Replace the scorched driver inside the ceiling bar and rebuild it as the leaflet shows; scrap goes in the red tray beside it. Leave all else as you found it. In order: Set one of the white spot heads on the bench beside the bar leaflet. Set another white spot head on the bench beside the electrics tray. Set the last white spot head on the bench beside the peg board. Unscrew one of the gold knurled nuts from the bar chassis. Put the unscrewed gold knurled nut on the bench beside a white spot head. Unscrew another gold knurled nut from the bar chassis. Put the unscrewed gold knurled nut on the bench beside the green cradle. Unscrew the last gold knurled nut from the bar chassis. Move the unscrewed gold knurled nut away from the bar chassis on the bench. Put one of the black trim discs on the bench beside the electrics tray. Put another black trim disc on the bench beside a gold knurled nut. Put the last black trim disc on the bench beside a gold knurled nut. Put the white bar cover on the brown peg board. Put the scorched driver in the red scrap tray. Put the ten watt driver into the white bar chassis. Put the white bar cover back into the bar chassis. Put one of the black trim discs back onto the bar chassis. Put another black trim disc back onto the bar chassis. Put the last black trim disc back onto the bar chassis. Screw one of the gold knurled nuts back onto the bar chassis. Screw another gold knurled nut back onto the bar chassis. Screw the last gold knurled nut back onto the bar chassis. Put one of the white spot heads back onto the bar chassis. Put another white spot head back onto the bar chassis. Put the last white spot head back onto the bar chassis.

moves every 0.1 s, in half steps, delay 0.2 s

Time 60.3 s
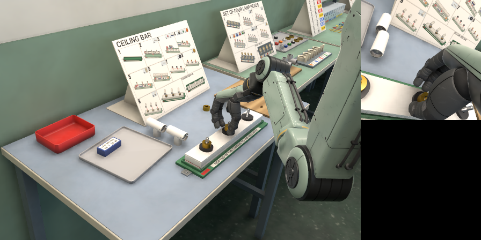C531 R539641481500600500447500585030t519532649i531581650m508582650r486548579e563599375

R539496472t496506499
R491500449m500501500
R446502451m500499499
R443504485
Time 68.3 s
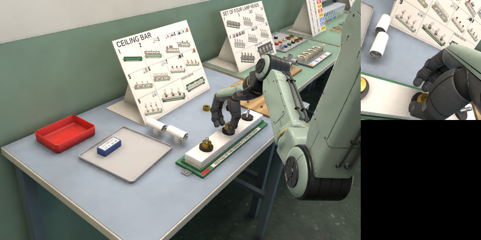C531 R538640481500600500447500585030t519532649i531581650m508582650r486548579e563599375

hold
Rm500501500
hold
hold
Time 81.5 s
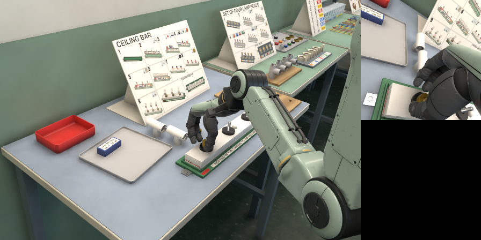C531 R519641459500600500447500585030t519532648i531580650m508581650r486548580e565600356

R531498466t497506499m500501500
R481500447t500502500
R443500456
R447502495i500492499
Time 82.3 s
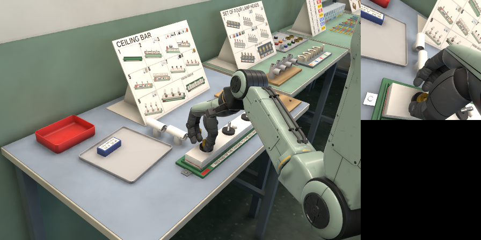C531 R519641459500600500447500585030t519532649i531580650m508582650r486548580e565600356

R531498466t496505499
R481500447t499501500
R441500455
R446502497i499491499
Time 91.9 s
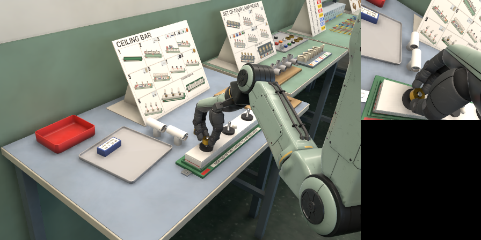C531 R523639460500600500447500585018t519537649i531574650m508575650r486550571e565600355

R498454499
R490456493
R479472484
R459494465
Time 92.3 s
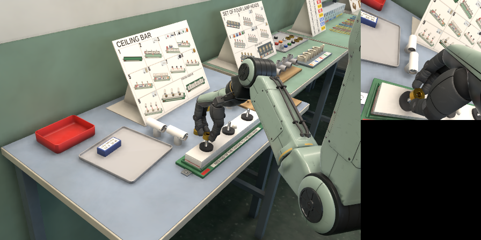C531 R523633460500600500447500585018t519537649i531574650m508575650r486551568e564600357

R440510450
R432520442
R429524440
R427524439
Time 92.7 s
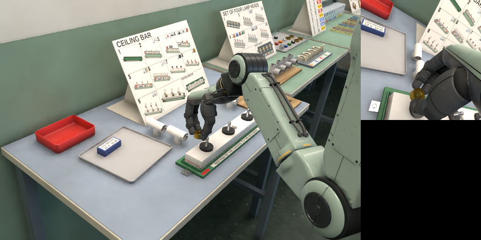C531 R514631452500600500447500585018t519537649i531574650m508575650r486551568e566600354

R427526439
R427526439
R427524439
R427524439
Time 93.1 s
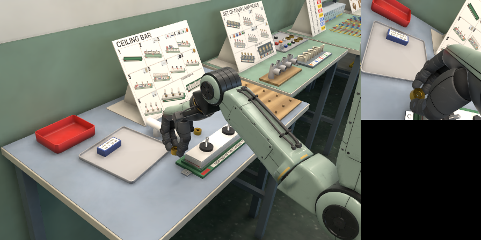C531 R498636439501600500447500585018t519537649i531574650m508575650r486551568e571599351

R426524441
R427524439
R427524439
R429524440
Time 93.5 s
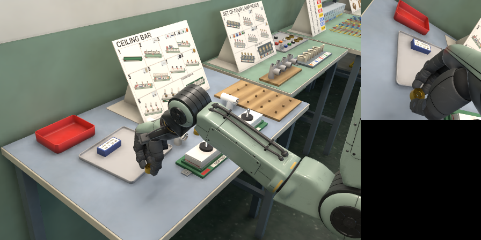C531 R481642425501600501447500585018t519537649i531574650m508575650r486551568e572600355

R433526445
R447530458
R465532471
R481528484
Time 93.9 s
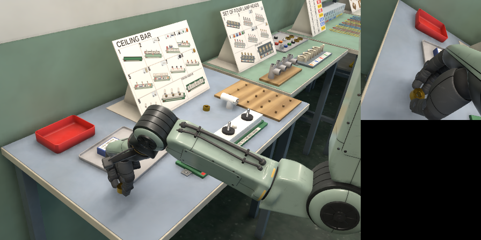C531 R466648412500600501447500585018t519537649i531574650m508575650r486551568e566600359

R494520495m499494497r500501499
R498510499
hold
hold
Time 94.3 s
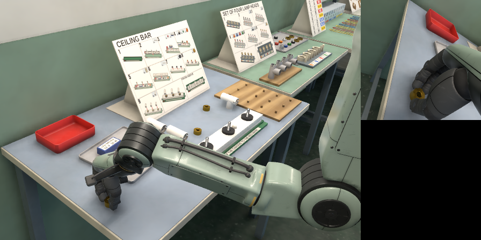C531 R460654408500600500447500585018t519537649i531574650m508575650r486551568e563600361

Rt502508498i499495499m500497499
Rt500502500i500499500m500499500
Rt500499500i500501500m500501500
hold
Rt500499500i500501500m500501500
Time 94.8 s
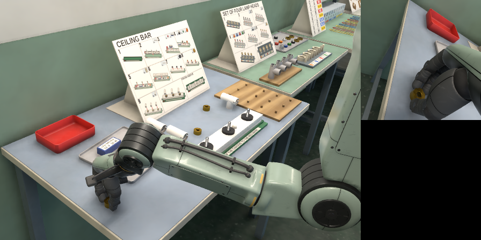C531 R460654408500600500447500585018t519537649i531574650m508574649r486552567e563600361

Rt500499500i500501500m500501500
Rt500496500i500504500m500504500
R500498500t500492500i500510500m500508500r500498504
R502482501t501490500i499511499m500508500r500498506
R506464505t501494500i499506500m500504501r500499508
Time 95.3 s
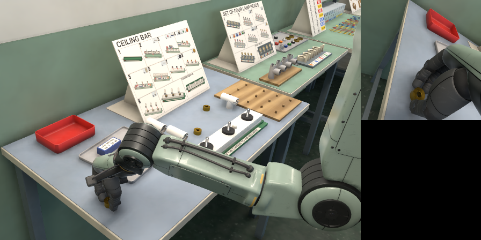C531 R460654408500600500447500585024t519534649i531577650m508578649r486552567e563600360

R517466515t500499500i500501500r500499507
R530480525r500499506
R537496530r500499504
R535504529t500501500i500499500
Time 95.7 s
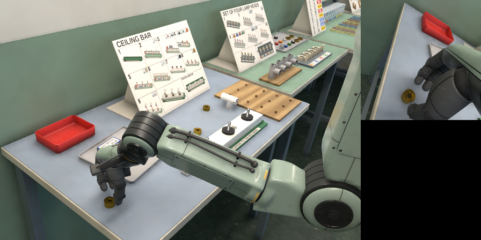C531 R462648409500600500447500585039t520527649i531585650m508584650r486550575e564600360

R523506517
R506502505r500500501
hold
hold
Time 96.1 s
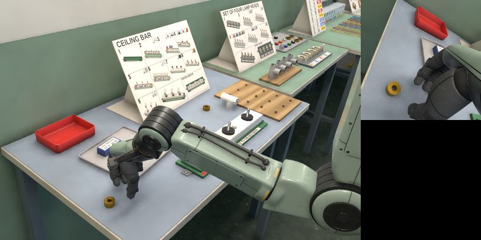C531 R469649415500600500447500585036t519528649i531584650m508584650r486549579e568600358

hold
Rt500496501i499506502m500496497
Rt500483502i496520503m499480483
Rt500469501i494531501m499471463
Rt500466499i490533497m500474453
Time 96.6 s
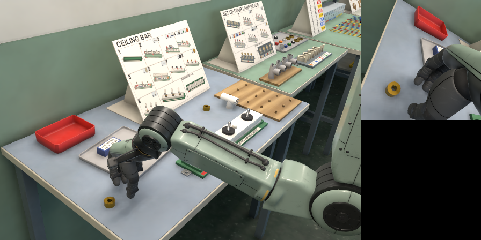C531 R469648415500600500447500585037t519528649i531585650m508583650r486549580e568600358

Rt500474497i493522496m501490462
Ri495511497m501499478
Rm501500489
hold
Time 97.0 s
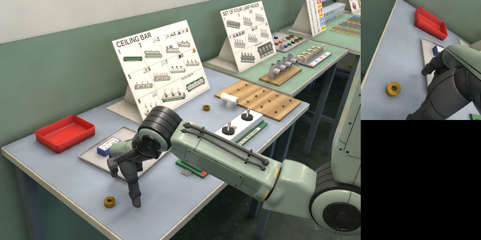C531 R469648415500600500447500585076t519492649i521622650m507552601r486549580e568600358

R504500502t500502500i499499500m500499497
R517496515500504500500t500506501i499496501
R533492529500508500500t500509501i499492501
R545488536500510500500t500510501i500490501
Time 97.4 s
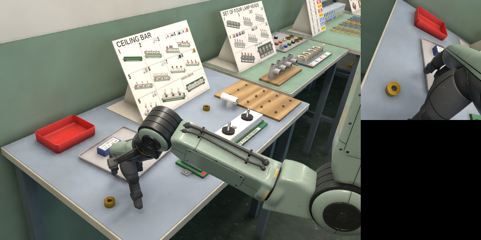C531 R469648415500600500447500585081t519488648i520625648m508552590r486549580e568600358

R548488538500510500500t500510500i500489500
R548488538500512500500t500511500i500490500
R546488539501512498500t500511500i500490500
R546488539501510498500t500510497i500490497
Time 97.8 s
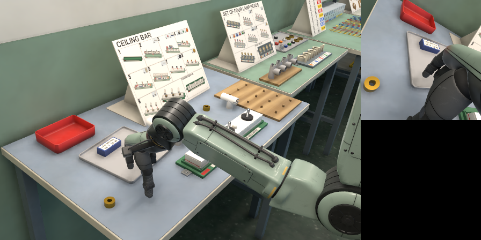C531 R478646422500600499453500588064t519500649i519613650m508552590r486549580e571600356

R548488538501510498500t501510491i501489491
R548488538501512498500t502511484i502490485
R548488540503512499500t502509484i502492486
R546488539503512499500t500504498i500497497m500500499r500500499
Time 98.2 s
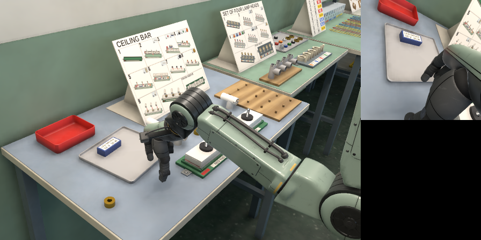C531 R489643431500600499460501592043t520513646i519599646m508552590r486549580e572599353

R547488537501512498500t499502495i500498495m501500500r500499500
R548488538500510500500t500501496m501500500
R548488540500510500500i501499495m500500501
R546488539501512498500t501500497m499500500
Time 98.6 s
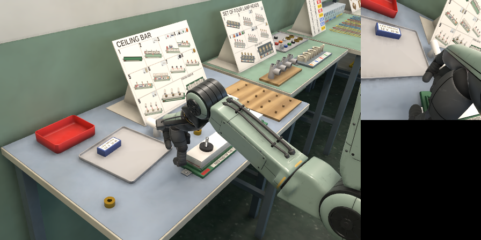C531 R499641440500600500469500595031t521522635i521591635m508552589r487549579e572599352

R546488539501512498500
R548488540501512498500t501500500
R548488538501512498500
R547492537501510498500
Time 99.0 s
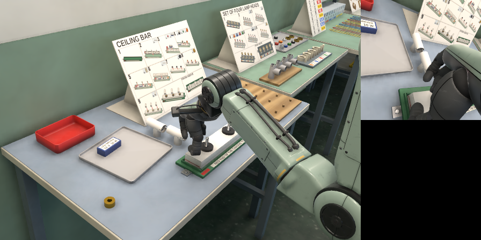C531 R510638449499600499477501597029t522523628i522590631m508552590r487548580e569599352

R545498536501510498500
R535514529501510498500t499500500
R522532519503508499500
R510546507503506499500
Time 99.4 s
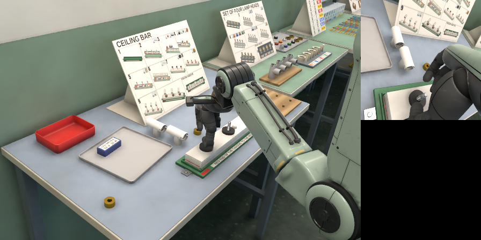C531 R520636457500600499485501599029t522523629i522590631m507552590r487548580e567600354

R502552501
R500542500500500500500
R500528500
R500514500
